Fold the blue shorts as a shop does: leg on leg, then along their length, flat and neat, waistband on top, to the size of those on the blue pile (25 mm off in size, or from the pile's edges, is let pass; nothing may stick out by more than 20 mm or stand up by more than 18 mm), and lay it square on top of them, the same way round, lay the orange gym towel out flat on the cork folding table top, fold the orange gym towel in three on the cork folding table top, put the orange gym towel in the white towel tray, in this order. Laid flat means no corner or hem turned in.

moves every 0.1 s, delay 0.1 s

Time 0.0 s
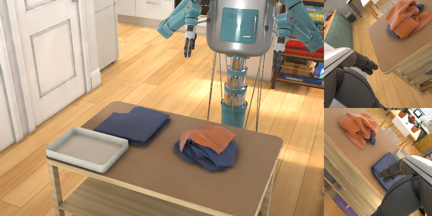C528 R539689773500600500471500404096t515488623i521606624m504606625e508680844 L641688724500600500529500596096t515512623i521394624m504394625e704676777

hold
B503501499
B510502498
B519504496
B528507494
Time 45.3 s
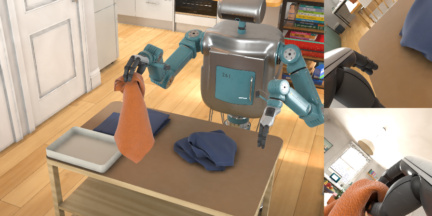C528 R472653600465557426476418448011t515532623i520561625m504555626e502694702 L609730623500600500542500591096t515512623i521394624m504394625e676725662

hold
hold
hold
hold
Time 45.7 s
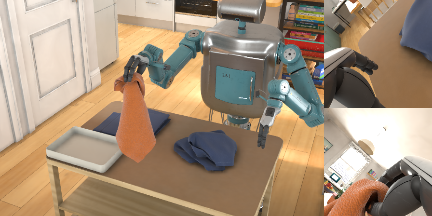C528 R472653600465557426476418448011t515532623i520561625m504555626e502695702 L609730623500600500542500591096t515512623i521394624m504394625e676725662

hold
hold
hold
hold
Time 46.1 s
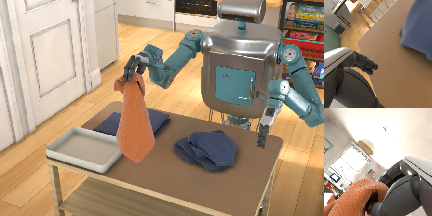C528 R472653600465557426476418448011t515532623i520561625m504555626e502695702 L609730623500600500542500591096t515512623i521394624m504394625e676725662

hold
hold
hold
hold
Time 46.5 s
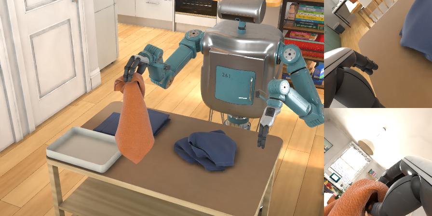C528 R472653600465557426476418448011t515532623i520561625m504555626e502695702 L609730623500600500542500591096t515512623i521394624m504394625e676725662

hold
hold
hold
hold
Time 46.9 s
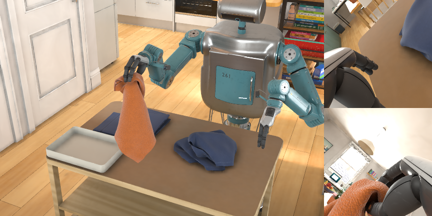C528 R472653600465557426476418448011t515532623i520561625m504555626e502695702 L609730623500600500542500591096t515512623i521394624m504394625e676725662

hold
hold
hold
hold
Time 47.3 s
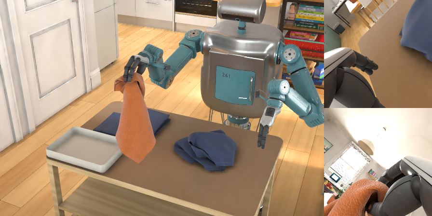C528 R472653600465557426476418448011t515532623i520561625m504555626e502695702 L609730623500600500542500591096t515512623i521394624m504394625e676725662

hold
hold
hold
hold
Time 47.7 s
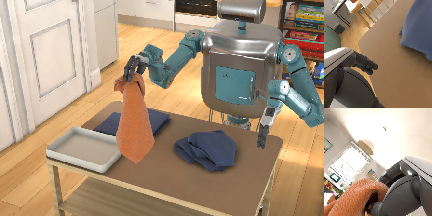C528 R472653600465557426476418448011t515532623i520561625m504555626e502695702 L609730623500600500542500591096t515512623i521394624m504394625e676725662

hold
hold
hold
hold
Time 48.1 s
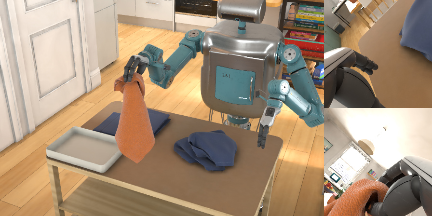C528 R472653600465557426476418448011t515532623i520561625m504555626e502695702 L609730623500600500542500591096t515512623i521394624m504394625e676725662

hold
hold
hold
R497502499
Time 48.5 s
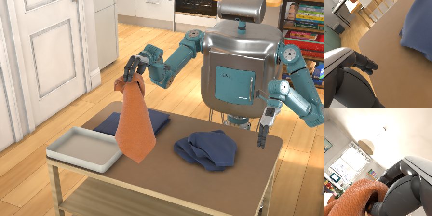C528 R472653600465557426476418448011t515532623i520561625m504555626e502695702 L609730623500600500542500591096t515512623i521394624m504394625e676725662

R493505497e494498504
R488508495
R484511494
R480516493500499499500
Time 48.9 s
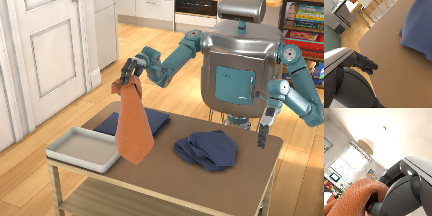C528 R468656599465557426476418448011t515532623i520561625m504555626e500694703 L609730623500600500542500591096t515512623i521394624m504394625e676725663

R479520493
R484525496501500499500
R492529501502500499500
R500528509503500499500
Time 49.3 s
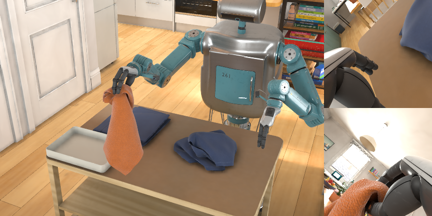C528 R461667597466559427475419446011t515532623i520561625m504555626e499696705 L609730623500600500542500591096t515512623i521394624m504394625e676725663

R505525516504500498500
R507523520504500498500
R508522521504500498500
R509522522504500498500
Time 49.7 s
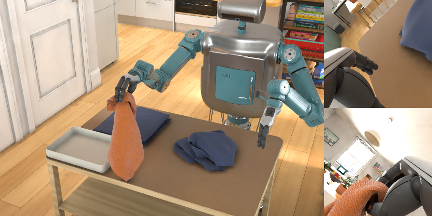C528 R464677605468564430473423442011t515532623i520561625m504555626e498705711 L609730623500600500542500591096t515512623i521394624m504394625e676725663

R509521522504500498500
R508522521504500498500
R507524519504500498500
R506527515505500498500
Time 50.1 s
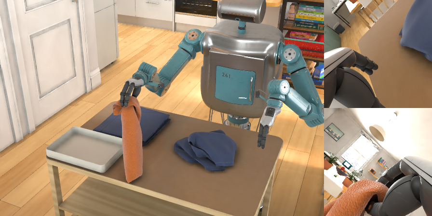C528 R467687614470569434471427438011t515531623i520560625m504555626e498714719 L609730623500600500542500591096t515512623i521394624m504394625e676725663

R505529512505500498500
R505530509504500498500t501512497
R504531507504500498500
R503531505505500498500
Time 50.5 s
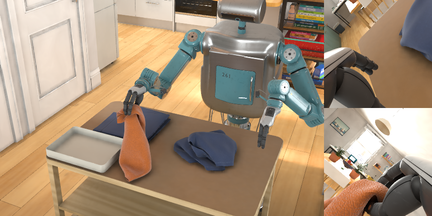C528 R469700618472574438469432433011t515531624i520560625m504555626e499720724 L609730623500600500542500591096t515512623i521394624m504394625e676725663

R501532503505500498500
R500532500504500498500
R499532497503500498500
R497531493503500498500
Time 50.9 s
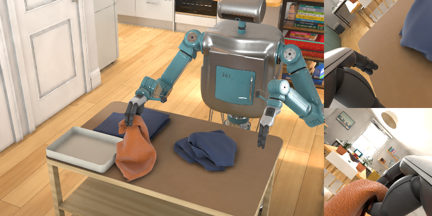C528 R470712619474577443467437430011t515531624i520559625m504554626e501723727 L609730623500600500542500591096t515512623i521394624m504394625e676725663

R495530489503500499500
R494528486503500499500
R493526484503500499500
R493521484502500499500
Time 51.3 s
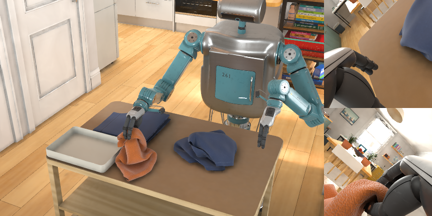C528 R467725614475580446466441427011t515530624i520559625m504554625e503724725 L609730623500600500542500591096t515512623i521394624m504394625e676725663

R494517486502500499500
R495512490i500493498
R496509493501500500500m500495498
R498505496
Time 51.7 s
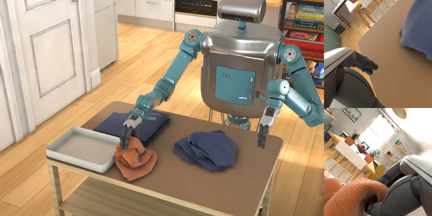C528 R465732609476582448465443426011t515530624i521559625m504554625e503721721 L609730623500600500542500591096t515512623i521394624m504394625e676725663

hold
Ri500493498
hold
Rm501495498
hold
Rt501505499i500501500m500503500
Rt500491500i500515501m499517500
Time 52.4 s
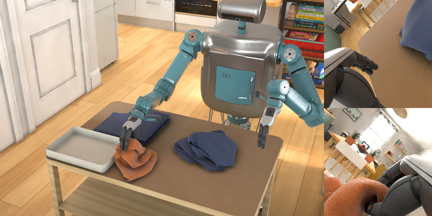C528 R465732608476582448465443426011t515530624i521559625m505554626e504720720 L609730623500600500542500591096t515512623i521394624m504394625e676725663

Rt500481501i500524501m500527500
Rt500480500i500522499
Rt500485499i500513499m500515499
Rt500494499i500504499
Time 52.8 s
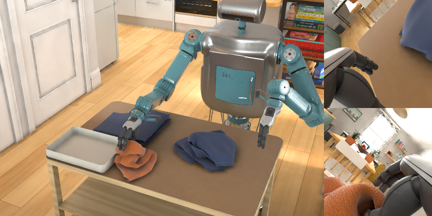C528 R465732608476582448465443425054t515512625i521583625m504580626e504720720 L609730623500600500542500591096t515512623i521394624m504394625e676725663

Rt500499500m500503500
Ri500499500
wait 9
R500499500
R500493500501500499500
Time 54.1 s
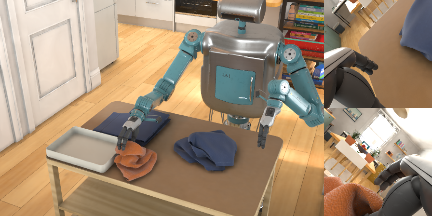C528 R465732608476582448465443425060t515509624i521584625m504584625e504720720 L609730623500600500542500591096t515512623i521394624m504394625e676725663

R500486500
R501478500502500499500
R501472502504500499500
R504464504506500498500
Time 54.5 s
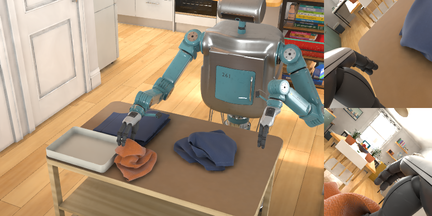C528 R465725608477584450465445424060t515509624i521584625m504584626e502718719 L609730623500600500542500591096t515512623i521394624m504394625e676725663

R507459508507500496500
R515461513509500495500
R524468518510500495500e493487494
R531475520510500496500
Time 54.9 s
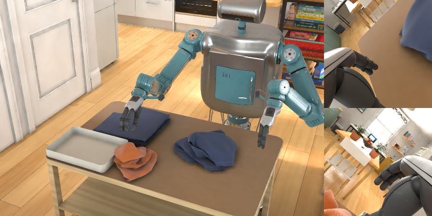C528 R470710613482590460462456419060t515509624i521584625m504584626e499712715 L609730623500600500542500591096t515512623i521394624m504394625e676725663

R533480522509500496500
R535483523509500496500
R534487522508500496500
R522493513
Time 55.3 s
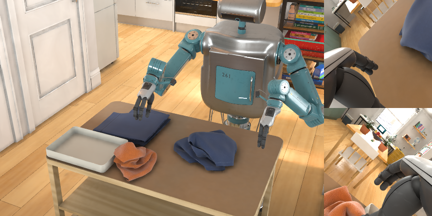C528 R486701624487595473460470414060t515509624i521584625m504584626e499710713 L609730623500600500542500591096t515512623i521394624m504394625e676725662

R508498504502500499500
L500500500
hold
R503500502501500499500
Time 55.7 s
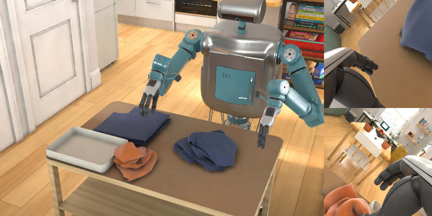C528 R488700625488596475459472413060t515509624i521584625m504584626e499709713 L609730623500600500542500591096t515512623i521394624m504394625e676725662

R515496510503500498500
R529493519506500497500
R537494523507500497500
R538496525508500497500
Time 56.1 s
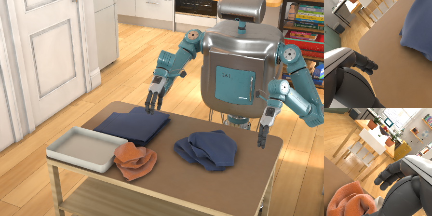C528 R496699631491598480459478412060t515509624i521584625m504584626e501709712 L609730624500600500542500591096t515512623i521394624m504394625e676725662

R537498526507500497500
R537499526505499497500e502499498
R538500525504499498500e478482506
R538500526505500498500e460464510
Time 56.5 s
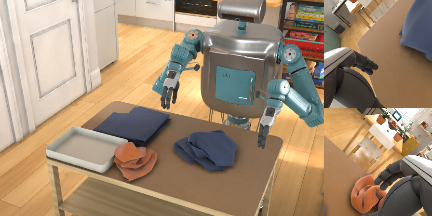C528 R512698642495599487459486410060t515509624i521584625m504584626e504710710 L609730623500600500542500591096t515512623i521394624m504394625e676725662

R536502527506500497500e462456508
R536504528505500497500e473457504
R537505527505500497500e483461500
R536505527505500497500e492464495
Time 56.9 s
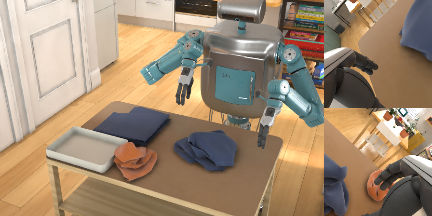C528 R528699653497600494458493409060t515509624i521584625m504584626e489694713 L609730623500600500542500591096t515512623i521394624m504394625e676725662

R531505524505500497500e497471494
R526505519e501478493
R520504514503500498500e502482494
R514503510e501485496
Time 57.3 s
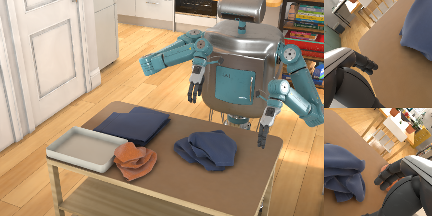C528 R541701663499600499458499409060t515509624i521584625m504584626e488680710 L609730624500600500542500591096t515512623i521394624m504394625e676725663

R507502505e500491498
hold
hold
R500499500
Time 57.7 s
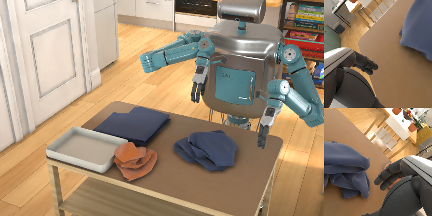C528 R543702665500600500458500409060t515509624i521584625m504584626e488678709 L609730623500600500542500591096t515512623i521394624m504394625e676725662

hold
hold
L499498504499501501500t500495501i500505501m500506500
L497496510497503502500t500489501i500511501m500511500
L495494515495504503500t500489501i500512501m500512500
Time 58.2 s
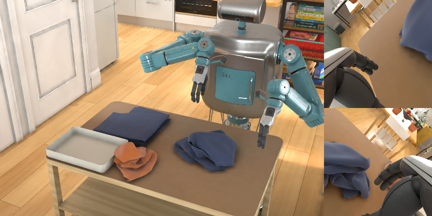C528 R543702665500600500458500409060t515509624i521584625m504584626e488678709 L609730625499600499543501590096t515509624i521398625m504397625e676725663

L493494520494506504500t500487500i500512500m500512500
L491494521493507504500t500488500i500511500m500512500
L494496514495505503500t500496500i500499500m500502500
L497498506t500488500i500507500m500504500
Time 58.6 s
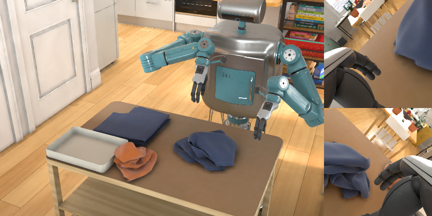C528 R543702665500600500458500409060t515509624i521584625m504584626e488678709 L605727632493599490551512585065t515493624i521414626m504413625e678727666

Lt500498500i500502500
Lt500497500m500505500
Lt500495500i500503500m500502500
Lt499500500i500501500m500502500
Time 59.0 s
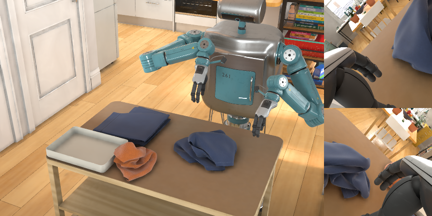C528 R543702665500600500458500409060t515509624i521584625m504584626e488678709 L605727633492599489551513585058t515489625i521415626m504416625e678727666

R500501500 Lt500493499i500505499m500503499
Re500499502 L500501500t500503500i500501500m500501500e502497505
Lt500503500e504495507
Re500495506 L500501500e505493509
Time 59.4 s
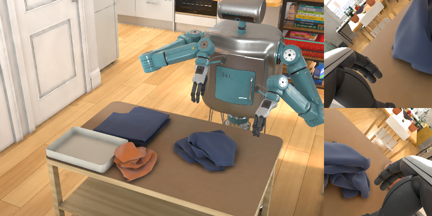C528 R543702664500600500458500409060t515509624i521584625m504584626e488677710 L605727633492599490551513585053t515486624i521419625m504418625e679726668

Re500495507 Le506491510
Re500494508 Le507489511
R500501500e500493509 Le507487512
Re500491510 Le507486513
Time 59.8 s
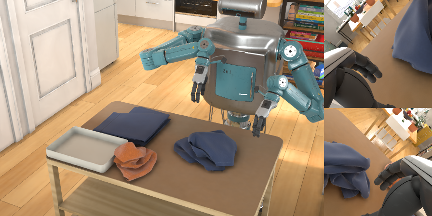C528 R543702665500600500458500409060t515509624i521584625m504584626e488674713 L605727633492599490551513585056t515489624i521418626m504417625e682721672

Re500490510 Le507484514
Re501489511 Le507483514
Re501489511 Le507482514
Re501489511 Le506482514
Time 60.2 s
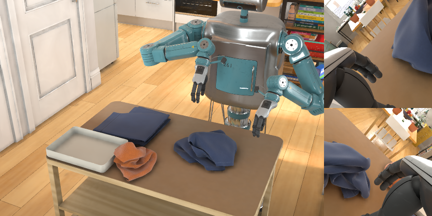C528 R543702665500600500458500409060t515509624i521584625m504584626e488671716 L605727633492599490551513585056t515489624i521418626m504417625e684716676

Re501488511 Le505482513
Re501488510 Le505482513
Re502488510 Le504482512
Re502488509 Le503482511
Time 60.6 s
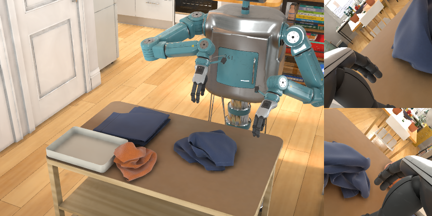C528 R543702665500600500458500409060t515509624i521584625m504584626e489666720 L605727633493599490551513585056t515489624i521418626m504417625e686708682

Re502488509 Le503482511
Re502488509 Le502482510
Re502487508 Le502482510
Re503487508 Le501482509
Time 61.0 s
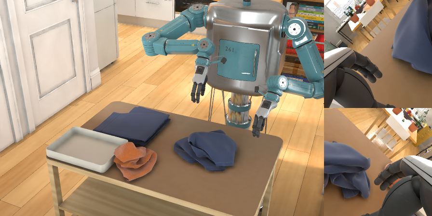C528 R543702665500600500458500409060t515509624i521584625m504584626e490661724 L605727633492599490551513585056t515489624i521418626m504417625e687701686

R500499500e503488507 L500500500e501483508
Re502491506 L500499500e500486507
Re502493504 Le500490505
Re501494503 Le500492504
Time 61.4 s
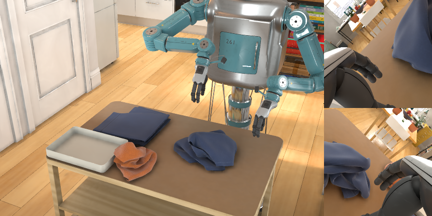C528 R543702665500600500458500409060t515509624i521584625m504584626e492655727 L605727633492599490551513585056t515489624i521418626m504417625e687693690

L500499500
R500498500e501496502 Le500495502
R500499500
hold
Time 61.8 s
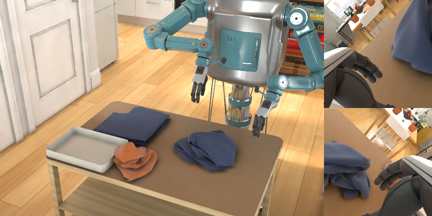C528 R543702665500600500458500409060t515509624i521584625m504584626e492654728 L605727633492599490551513585056t515489624i521418626m504417625e687691691

hold
hold
L497498504498501501500
L494496509496503503500
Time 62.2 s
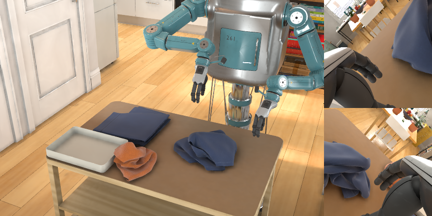C528 R543702665500600500458500409060t515509624i521584625m504584626e492654728 L605727633492599489551513585056t515489624i521418626m504417625e687691691

L490496515495505504500
L487496518493506504500
L483496522491507506500
L481496524490509507500
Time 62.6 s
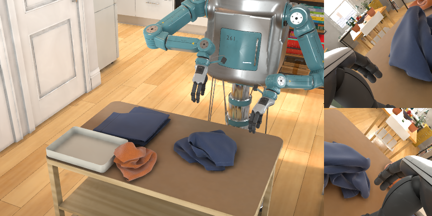C528 R543702665500600500458500409060t515509624i521584625m504584626e492654728 L600725639485597481556524579056t515489624i521418626m504417625e688692697

L480498524489510508500
L481500521489509508500
L481502519490509509500
L482504517491509510500
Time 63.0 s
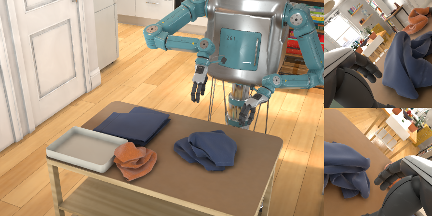C528 R543702665500600500458500409060t515509624i521584625m504584626e492654728 L591724648471591469562542566056t515489624i521418626m504417625e688695706

L483506516491509511500
L484508514491509511500
L487509511492508509500
L489508509493507507500
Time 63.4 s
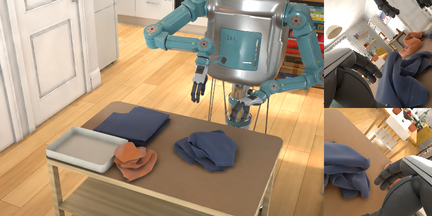C528 R543702665500600500458500409060t515509624i521584625m504584626e492654728 L584726654456582463562558553056t515489624i521418626m504417625e687696713

L492506506495505506500
L494505503497503504500
L497503501498502502500
L499501500
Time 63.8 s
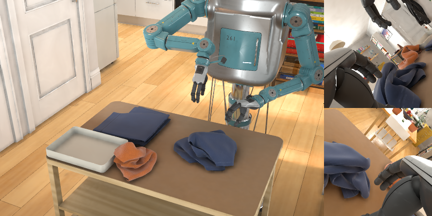C528 R543702665500600500458500409060t515509624i521584625m504584626e492654728 L580729657446575461561567543056t515489624i521418626m504417625e684698719

hold
hold
L499500499502499499500t500499500m500501500
L497500498503498497500t501490499i500506499m500503499
L495499497505496495500t500498500i500502500m500502500
